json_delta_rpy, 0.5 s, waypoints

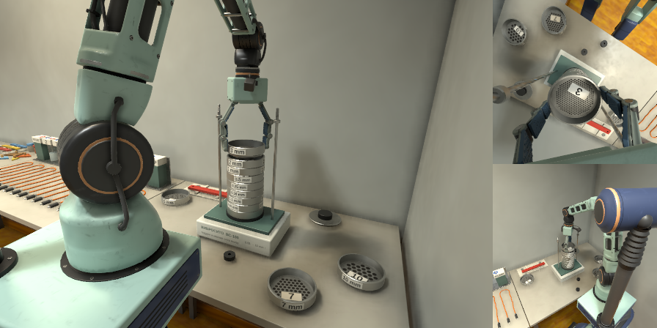R 458 -54 283, 0 1 -100, -62 78 1, 108. Base. Camera -240 -299 465, 90 31 -31, 33 -94 2

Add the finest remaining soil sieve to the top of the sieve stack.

{"arm": {"position": {"x": 0.0, "y": -0.1, "z": -12.7}, "rotation": {"roll": 0.0, "pitch": 0.0, "yaw": 0.5}, "grip": 0.69}}
